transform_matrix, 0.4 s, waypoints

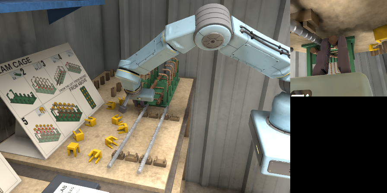R 641 6 48, -1 -50 -86, 100 -1 0, 15. Base. Camera 376 880 468, 24 -89 -39, -97 -26 0
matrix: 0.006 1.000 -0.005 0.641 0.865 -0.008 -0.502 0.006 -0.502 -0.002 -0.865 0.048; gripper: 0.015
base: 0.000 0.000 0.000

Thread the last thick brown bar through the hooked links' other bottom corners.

matrix: 0.011 1.000 0.002 0.641 0.865 -0.008 -0.501 -0.020 -0.501 0.007 -0.865 0.049; gripper: 0.000
